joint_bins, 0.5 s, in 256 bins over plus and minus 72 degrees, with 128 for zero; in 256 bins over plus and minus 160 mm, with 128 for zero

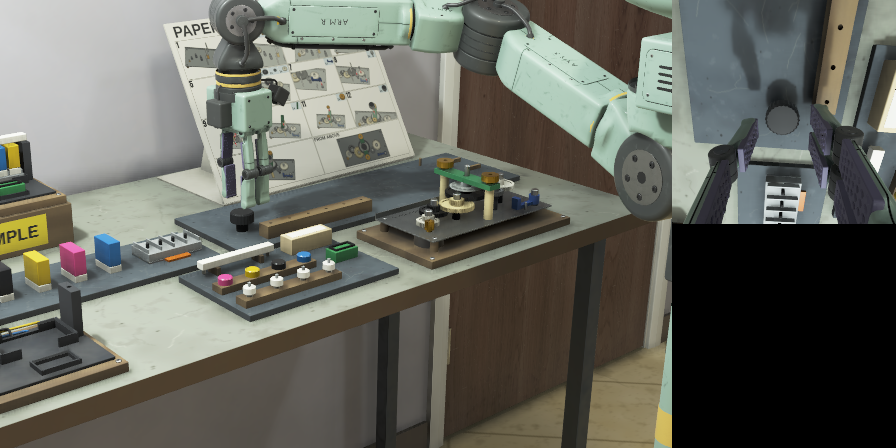R joints 11 109 -91 76 -71 94 151, 746 278 72, -1 -1 -100, -100 -8 1, 45. Torso joints 553. Base. Camera -505 1156 570, 72 -61 -34, -64 -77 1

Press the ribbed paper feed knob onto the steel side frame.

128 127 127 129 127 127 128 96 128 128 128 128
